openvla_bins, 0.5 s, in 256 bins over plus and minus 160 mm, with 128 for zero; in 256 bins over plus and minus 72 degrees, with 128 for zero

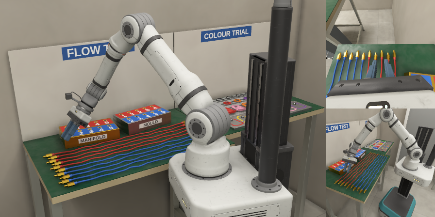R -392 113 1513, -54 84 -7, -57 -30 77, 21. Base. Camera 1532, -2 -94 -35

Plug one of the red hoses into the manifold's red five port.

109 135 170 127 133 129 48 128 128 128
